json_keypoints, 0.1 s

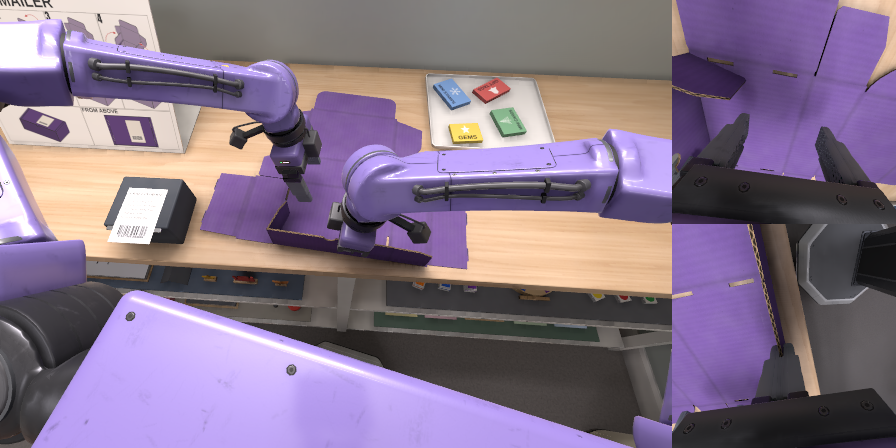R 341 65 924, 0 16 -99, -99 -13 -2, 3. L 456 178 927, 2 -20 -98, 99 13 0, 81. Base. Head 17 63. Camera 111 18 1461, 43 13 -89, 29 -96 0
{"right": {"points": [341.0, 46.2, 1042.8, 352.2, 66.6, 924.5, 329.7, 63.5, 924.0]}, "left": {"points": [452.7, 202.4, 1044.4, 506.0, 184.5, 926.8, 405.4, 171.2, 927.1]}, "base": [0.0, 0.0, 0.000], "head": [0.289, 1.101]}

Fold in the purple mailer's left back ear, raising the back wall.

{"right": {"points": [325.8, 40.0, 1046.0, 345.3, 64.0, 929.6, 325.6, 61.4, 927.5]}, "left": {"points": [492.9, 248.9, 1054.5, 547.4, 222.9, 939.1, 446.8, 209.6, 939.1]}, "base": [-0.1, 0.0, 0.000]}
